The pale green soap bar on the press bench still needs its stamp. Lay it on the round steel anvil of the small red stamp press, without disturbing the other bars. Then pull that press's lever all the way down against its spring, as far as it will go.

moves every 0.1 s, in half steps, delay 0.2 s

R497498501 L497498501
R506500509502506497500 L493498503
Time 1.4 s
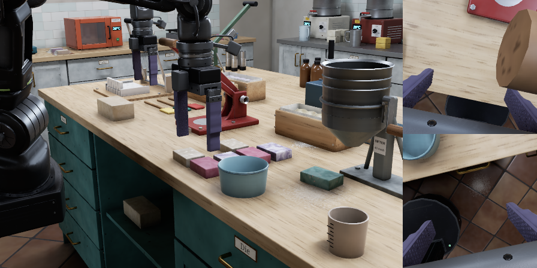C517 R497575489500600500551500414110e414495489 L455575658500600500551500414110e380500618

R521504522505512493497 L488500506
R537508538505520489500 L480500515
R551510550506528485497 L469498524
R555508555505530482500 L458496532
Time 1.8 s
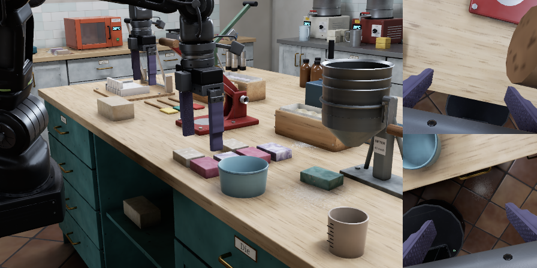C517 R502577493505600502542500409107e416495489 L453575660500600500551500414110e379500619

R557510554506532480500 L452496535
R559510555506532480500 L445496540
R560510554504532481496 L439498546
R560510554502532480500 L437498549
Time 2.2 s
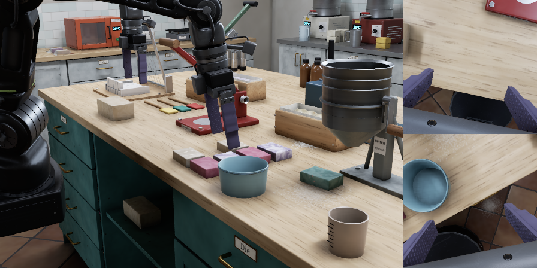C517 R516579506519598504519500402104e421496489 L443575668500600500551500414110e372498622

R558510553500532478500 L437496549
R557510551499532477500 L435496548
R558512550499532477496 L437496546
R558514550498532479500 L439496546
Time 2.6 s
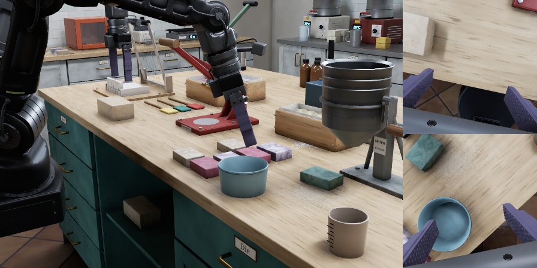C517 R529582517533594497494499400100e429499491 L429574678500600500551500414110e364497625

R556514549498532479500 L444498542
R557514547495530479500 L453498536
R557516544493530478500 L460498530
R554520542492532480500 L470498523
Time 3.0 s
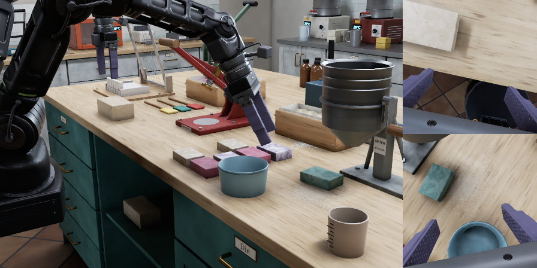C517 R542586528545588486470500405096e441504497 L417574688500600500550500414110e359497627

R552522541491532482497 L478498514
R550526540489532480500 L488498506
R550530537489532480500e560562575 L493498503
R548532536488532482500
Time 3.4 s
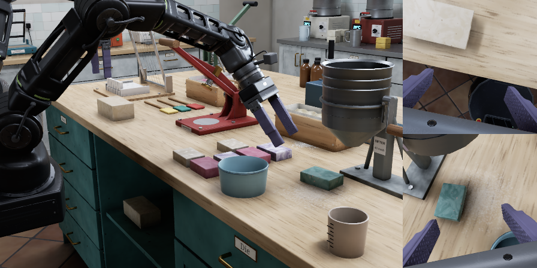C517 R554591538550581469447500415096e455513510 L412574692500600500551500414110e357497628

R545534534487532484500
R536528529487526486500e528578600 L499498497
R527520521489520488500e515568588
R517508514494512491500e509550557
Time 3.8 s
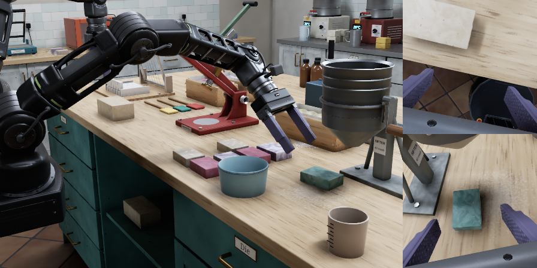C517 R564599546549572450429499430093e465530530 L412574692500600500551500414110e357497628

R507502505498504496500
R499498497498500499500
R498498496
hold
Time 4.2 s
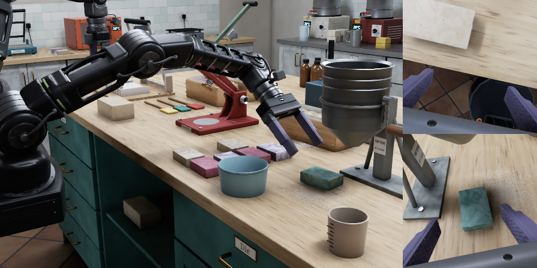C517 R566600548548568445425500434093e465536537 L412574692500600500551500414110e357497628

hold
hold
R498498496 L497498498
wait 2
R498500496 L499498497
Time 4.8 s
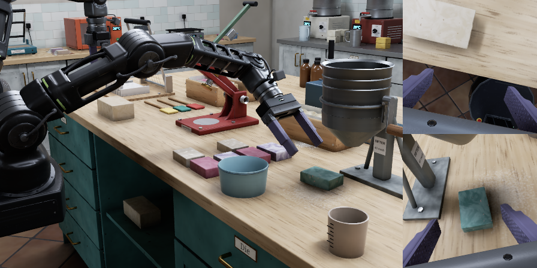C517 R566600548548568445425500434093e465536537 L412574692500600500551500414110e357497628

R507516483
R518534466500498500495e507512497
R528550456
R530556457501498498481
R526548462
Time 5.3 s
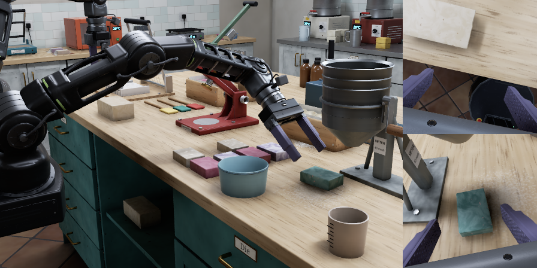C517 R569606543549568445426500433093e467539536 L412574692500600500551500414110e357497628

R518532474500500500460
R509514487500500500467
R502504494
hold
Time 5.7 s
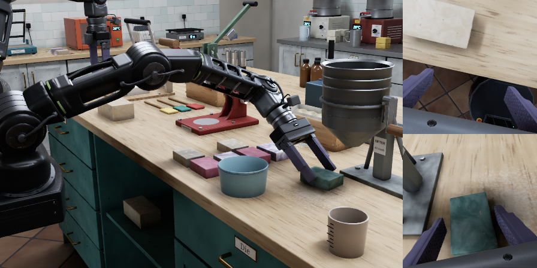C517 R575615536549568445426500433066e470545535 L412574692500600500551500414110e357497628

hold
hold
R485482514500498500500
R470466533500494500500
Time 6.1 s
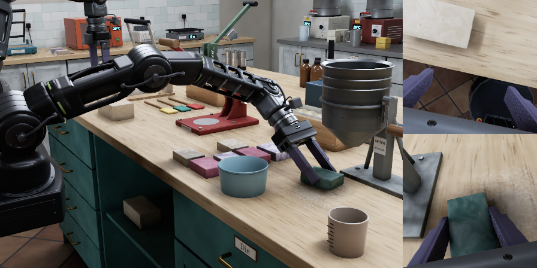C517 R575616536549568446426500433059e470544535 L412574692500600500551500414110e357497628

R452454552500490500500
R441452564500488500500
R436454575500486500500
R435462579500482500500 L498498499
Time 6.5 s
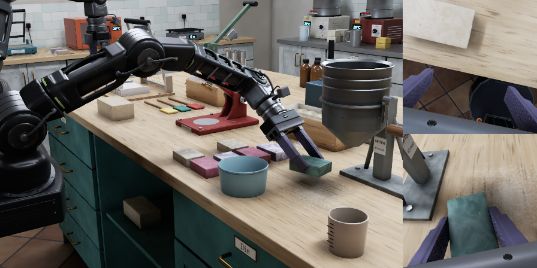C517 R566607547553568449431500428059e464532536 L412574692500600500551500414110e357497628

R433472583500478500500e469456503
R435480584502476501500
R436486585501474503500
R436490589499472502500
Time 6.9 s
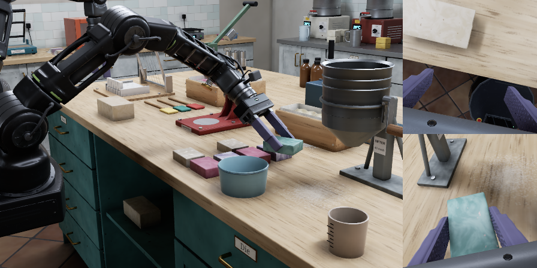C517 R551601565561568459444501417059e456521537 L412574692500600500551500414110e357497628

R435494591500470500500
R436494589500470500500
R437496588500470500500
R436500589500470500500
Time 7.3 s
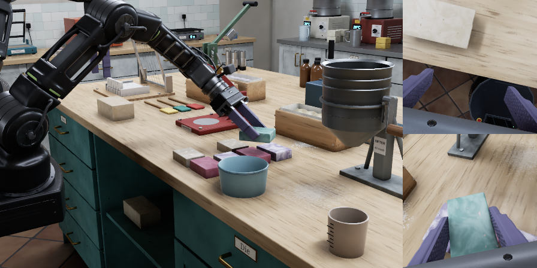C517 R537599586568568474464500407059e449515540 L412574692500600500551500414110e357497628

R437500590502470501500
R437500590502468501500
R438502593500468500500e489502519
R441502593500470500500
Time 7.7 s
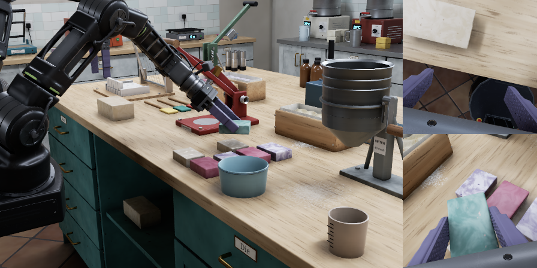C517 R523600606572568491488500401059e444513543 L412574692500600500551500414110e357497628

R446502596500468500500
R446504599500468500500
R451504600503468499500
R457506601503468499500
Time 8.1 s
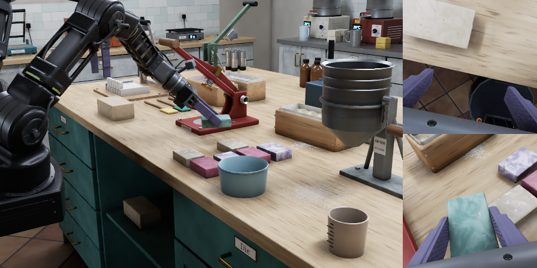C517 R511601628573568508512499401059e442516550 L412574692500600500551500414110e357497628

R470508603500470500500
R479512607500470500500
R486514605503472499500
R493514598503474499500
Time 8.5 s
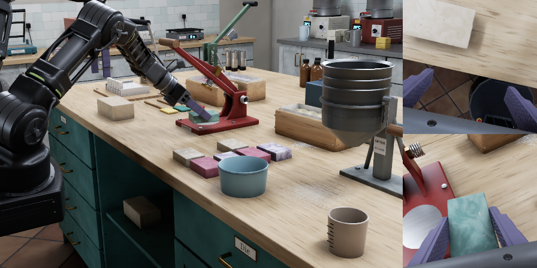C517 R503603652568569524534499406059e441523559 L412574692500600500551500414110e357497628

R497510578503480499500
R498506555503486499500
R499500526501492498500
R501498506
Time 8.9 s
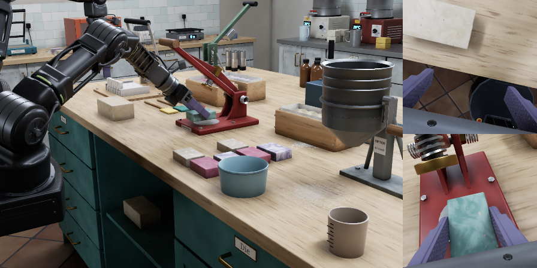C517 R502607671564569535548500412059e440534568 L412574692500600500551500414110e357497628

hold
R501496496
hold
hold
hold
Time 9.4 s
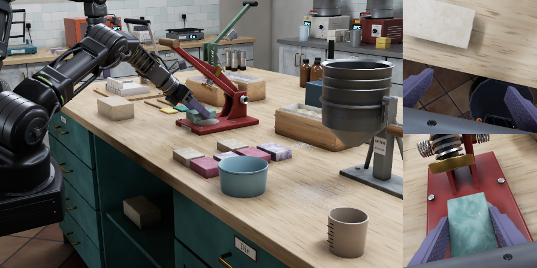C517 R502607672564568536549500413059e440535568 L412574692500600500551500414110e357497628

R501496496
hold
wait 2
R516504509
R532512520500498500500
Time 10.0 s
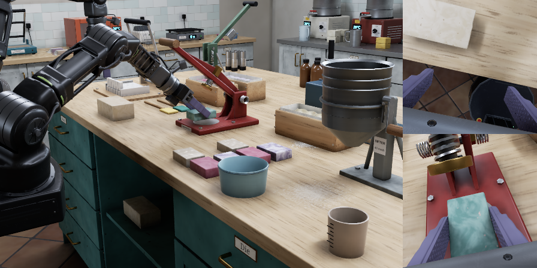C517 R502606672564568536549500413059e440535568 L412574692500600500551500414110e357497628

R529518515
R517516507503500499521
R506508502
hold
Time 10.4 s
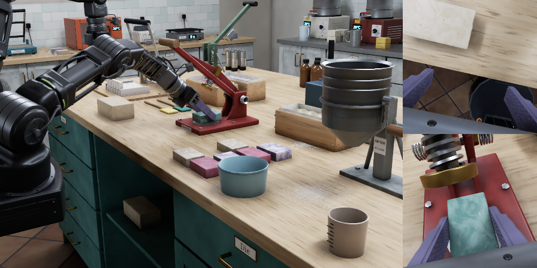C517 R508610675563569536550500413059e441543571 L412574692500600500551500414110e357497628

hold
hold
hold
hold
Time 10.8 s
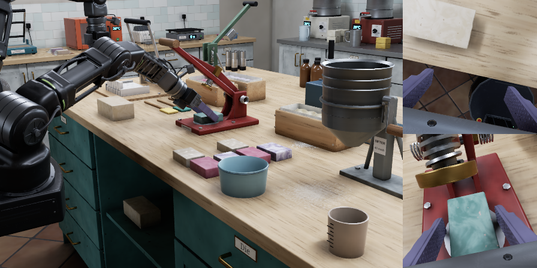C517 R508611675564568536550500413080e441544572 L412574692500600500551500414110e357497628

hold
R482478487498498499500e505478486
R464460478497496498500
R458452469491490492497
R456452465484482484500
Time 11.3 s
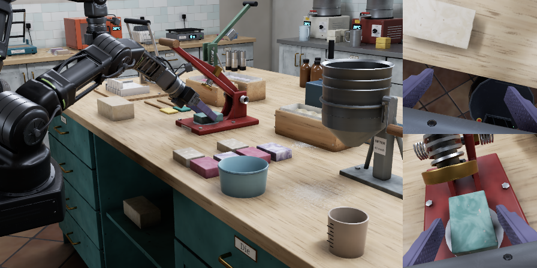C517 R504607673564568537551499414080e442538569 L412574692500600500551500414110e357497628

R456454465481478482500
R459456464479478481500
R461456465479478481500
R460456467479478481497
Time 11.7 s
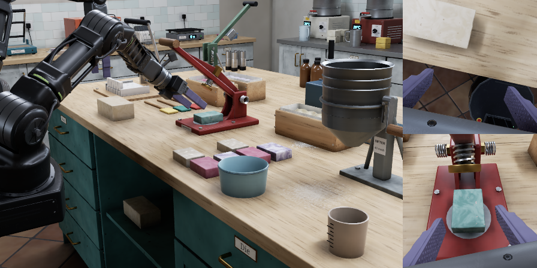C517 R495597666567564538562480424077e438523561 L412574692500600500551500414110e357497628

R460458467479480481500
R461458465479480478500
R460456467478480480500
R460456467478480480497
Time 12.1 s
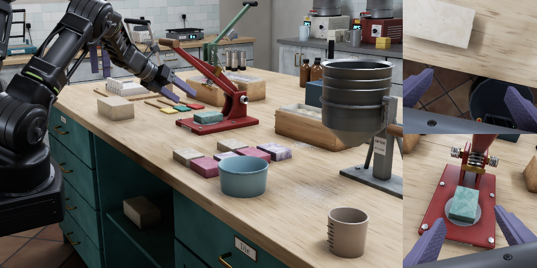C517 R486588659570559540569459441074e433513554 L412574692500600500551500414110e357497628

R460458467478480480500
R462456467478482480500
R462452467478482480500
R464452468478482480496
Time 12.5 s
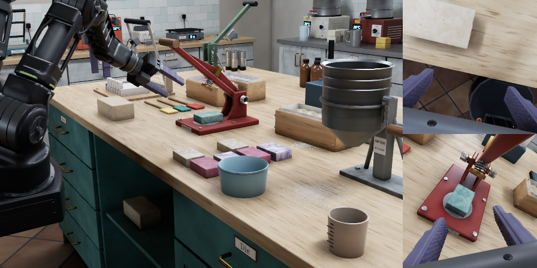C517 R477578652572555542569439460071e428505547 L412574692500600500551500414110e357497628

R466446469479482478500
R471440472479484478500
R477428477478484480500
R486418478476484479496
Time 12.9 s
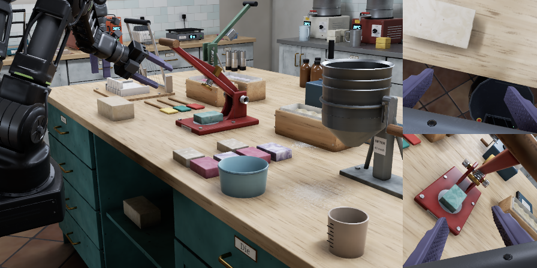C517 R470566646575549544561423481067e424499538 L412574692500600500551500414110e357497628

R496416485476484479500
R507420493476486479500
R528432509477486477500
R549446524479486478491
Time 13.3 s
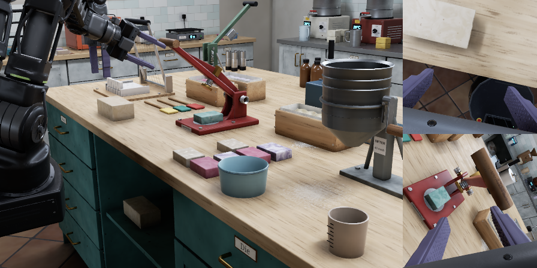C517 R469548643577545544549413504063e421496531 L412574692500600500551500414110e357497628

R565478533484490484500
R567504534490492490484
R554516528495496494500
R536516518499498497466
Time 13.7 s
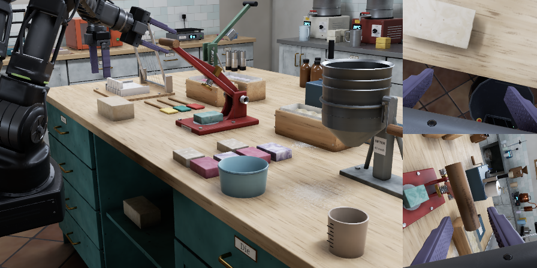C517 R482543651579542545537409520046e425499536 L412574692500600500551500414110e357497628

R519510508
R513498502501500498500
R512492501
hold
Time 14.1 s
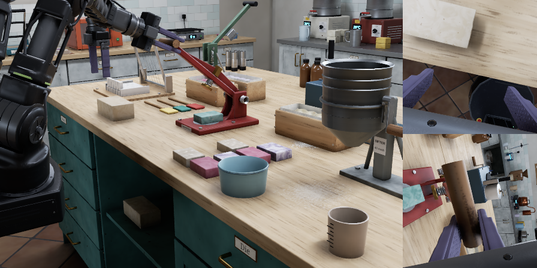C517 R486546653579542545536409521026e426501540 L412574692500600500551500414110e357497628

hold
R500510493
R486532485
R470562477
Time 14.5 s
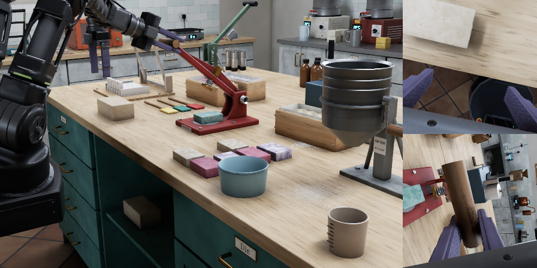C517 R485546653579541546535409521026e426501539 L412574692500600500551500414110e358497628

R463580472
R465590473e503506509
R468594476
R473598479
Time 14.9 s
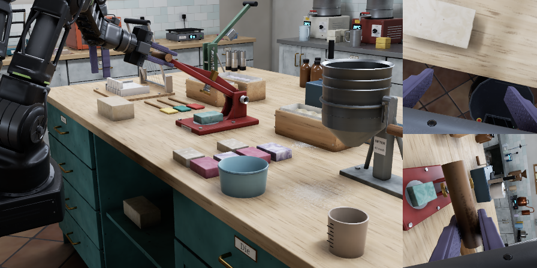C517 R478561648580539546534408520025e425500539 L412574692500600500551500414110e358497628

R476600481
R481600485
R487598486
R492590490
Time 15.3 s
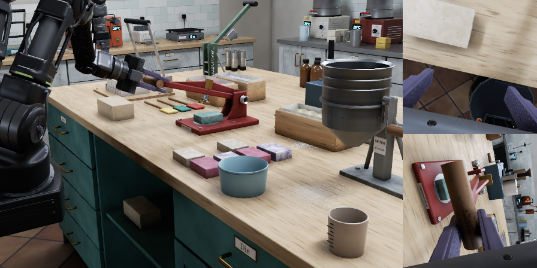C517 R472582645580539546534408520026e425504546 L412574692500600500551500414110e357497628

R496576492
R499554494
R499538494
R499528494
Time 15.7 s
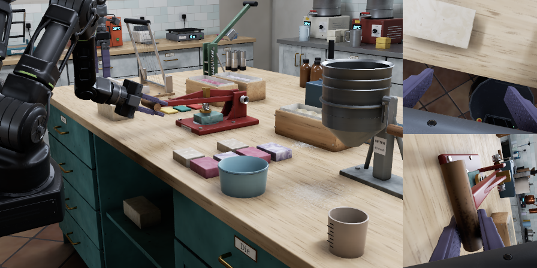C517 R470598644580540546534408520026e426510555 L412574692500600500551500414110e357497628

R501524496
R501518496
hold
hold
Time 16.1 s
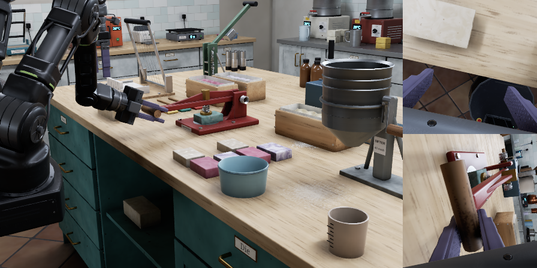C517 R470601644579540546535408520026e427511557 L412574692500600500551500414110e357497628

hold
R501520496
R501524496
hold
hold
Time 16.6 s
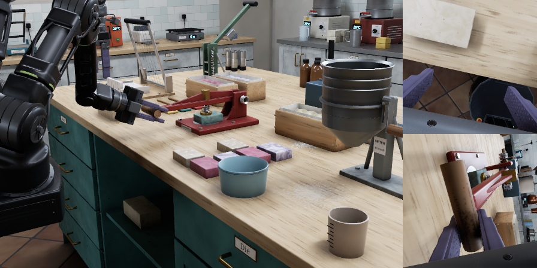C517 R470601644580540546534408520026e427512557 L412574692500600500551500414110e358497628

R501494496
R501462496
R504424498
R509400501
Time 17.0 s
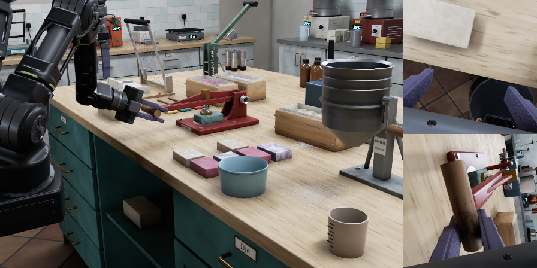C517 R470598644579542545536409521025e427509554 L412574692500600500551500414110e357497628

R515394503
R520396506
R526398511
R531400514
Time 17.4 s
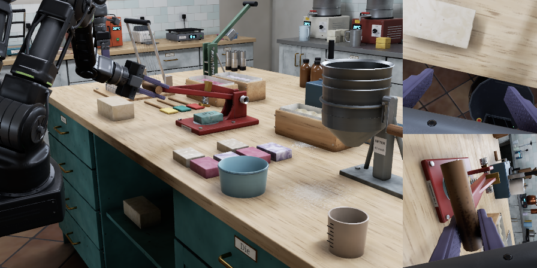C517 R473576646578542545537409522025e425502543 L412574692500600500551500414110e357497628

R536404518
R538412519
R535424517
R530440513
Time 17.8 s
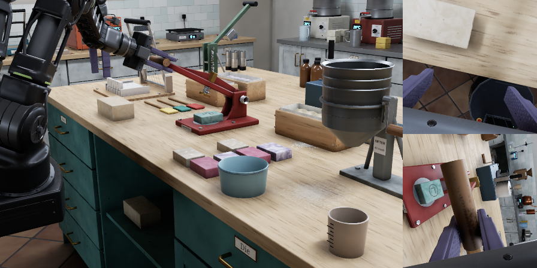C517 R481556650578542545537409522026e426500539 L412574692500600500551500414110e357497628

R525454510
R518466505
R509480501
hold
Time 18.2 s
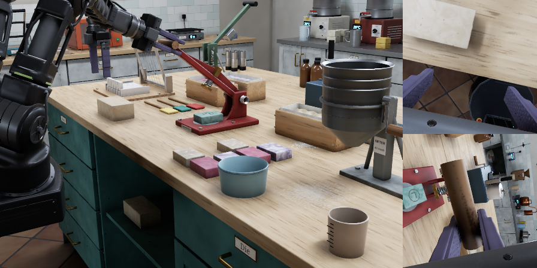C517 R486547654578543545537410522025e427501539 L412574692500600500551500414110e357497628

hold
hold
R499498497500500500500
hold
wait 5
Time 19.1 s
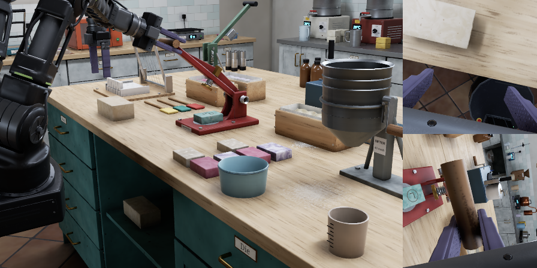C517 R487547654578543545537410522026e427501540 L412574692500600500551500414110e357497628

hold
R499498497500500500518
hold
hold
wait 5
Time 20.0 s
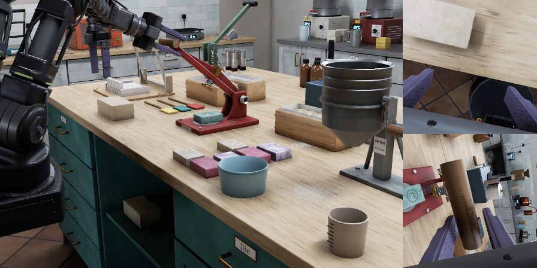C517 R487547654578543545537410522044e427501540 L412574692500600500551500414110e357497628

R495494494501500498540
R483482486502500497540
R465472476502500497540
R448472466501500498538
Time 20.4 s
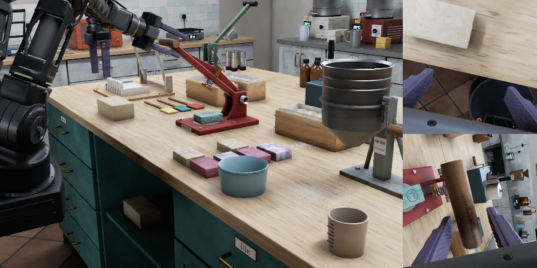C517 R485545653579541546536409521061e426500538 L412574692500600500551500414110e357497628

R435478460
R435496460
R442512465
R456516472
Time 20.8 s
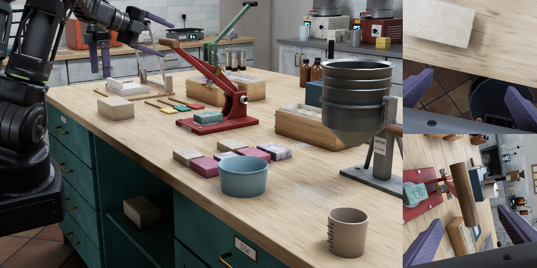C517 R472541645579540546535408520084e421496531 L412574692500600500551500414110e357497628

R469514478
R485508487
hold
hold
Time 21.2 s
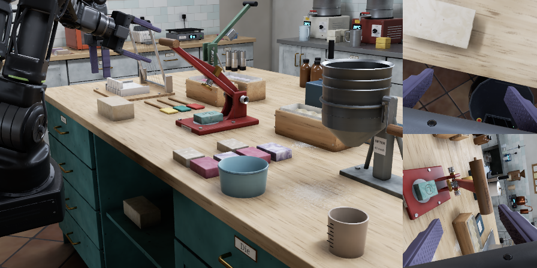C517 R465544641579540546535408521095e419495528 L412574692500600500551500414110e357497628

hold
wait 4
R497498498
hold
hold
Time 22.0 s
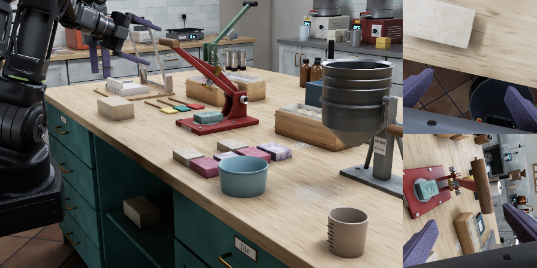C517 R465544641579541546535409521099e419495528 L412574692500600500551500414110e357497628

R499500497
hold
hold
hold
hold
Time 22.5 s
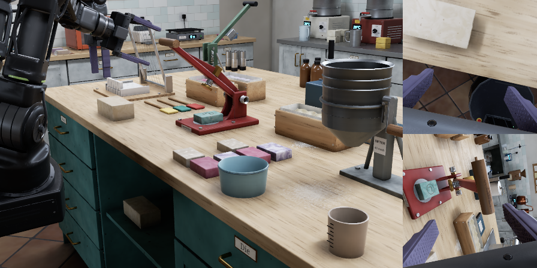C517 R465544641579541546535409521099e419495528 L412574692500600500551500414110e357497628

hold
hold
hold
hold
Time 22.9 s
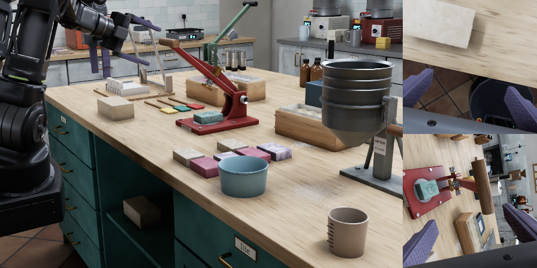C517 R465544641579541546535409521099e419495528 L412574692500600500551500414110e357497628

hold
hold
